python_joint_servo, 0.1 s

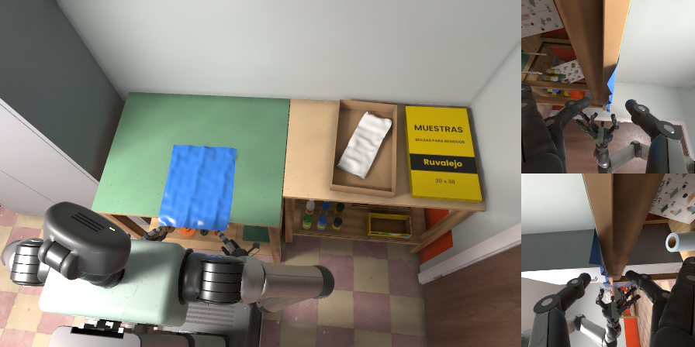R joints 15 51 -113 96 70 24 -139, 300 -125 789, 71 71 0, 1 0 -100, 51, tips 0 -35 145, 23 102 129, 0 34 147, -23 103 129. L joints 15 51 -114 96 71 23 -139, 296 124 790, 71 -70 0, 0 0 100, 51, tips 0 35 145, 23 -103 129, 0 -34 147, -23 -102 130. Torso joints 758. Base. Camera -48 -402 2150, 42 10 -90, 10 -99 -6
right.servo_j([0.264, 0.886, -1.971, 1.669, 1.219, 0.415, -2.424])
right.gripper.move(0.051)
right.move_thumb(0.000, -0.035, 0.145)
right.move_index(0.023, 0.102, 0.129)
right.move_middle(0.000, 0.034, 0.147)
right.move_ring(-0.023, 0.103, 0.129)
left.servo_j([0.259, 0.883, -1.981, 1.675, 1.237, 0.409, -2.424])
left.gripper.move(0.051)
left.move_thumb(0.000, 0.035, 0.145)
left.move_index(0.023, -0.103, 0.129)
left.move_middle(0.000, -0.034, 0.147)
left.move_ring(-0.023, -0.102, 0.130)
torso.move(0.758)
base.move(0.000, 0.000, 0.000)

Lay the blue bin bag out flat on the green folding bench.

right.servo_j([0.288, 0.889, -1.955, 1.663, 1.194, 0.405, -2.403])
right.gripper.move(0.052)
right.move_thumb(0.000, -0.036, 0.145)
right.move_index(0.023, 0.103, 0.129)
left.servo_j([0.283, 0.887, -1.966, 1.671, 1.212, 0.398, -2.403])
